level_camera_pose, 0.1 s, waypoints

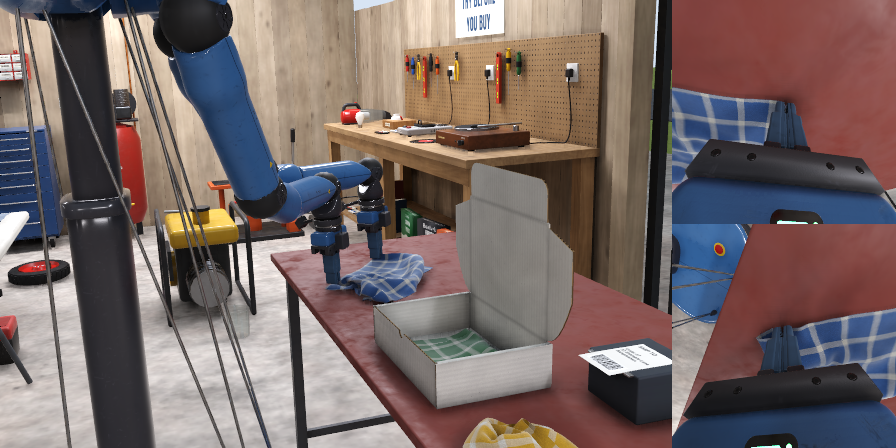R -32 507 1638, 4 100 1, 50 -4 86, 3. L 84 506 1841, 5 100 1, 50 -3 87, 3. Base. Camera 527, -1 22 97, 100 5 0
R492627659504600501550496586003 L521627710505600501550497587003 B500500500

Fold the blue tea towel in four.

R493625659505600502550496586000 L522625710505600501550497587002
